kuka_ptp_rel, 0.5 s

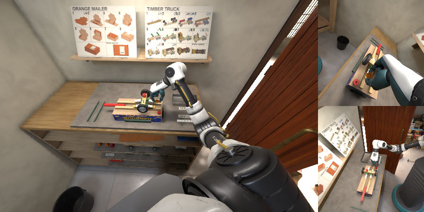R joints 29 34 102 65 -100 -35, 494 -311 209, 0 0 -100, 58 82 0, 8, tips 15 30 124, 15 62 126, 6 44 66, -10 42 58, -22 41 53. Torso joints 445. Base. Head -33 46. Camera 59 -49 689, 59 -37 -72, -54 -84 0

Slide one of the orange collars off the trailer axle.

PTP_REL {A1 -6.84, A2 -1.76, A3 -3.87, A4 -3.10, A5 7.28, A6 -7.12}
GRIP(0.0)
SET_thumb({thumb_x 0.3, thumb_y -3.0, thumb_z 0.8})
SET_index({index_x 0.1, index_y 2.0, index_z 1.0})
SET_middle({middle_x 0.1, middle_y 0.1, middle_z 1.1})
SET_ring({ring_x 0.2, ring_y -0.8, ring_z 0.9})
SET_little({little_x 0.9, little_y -0.9, little_z 0.9})
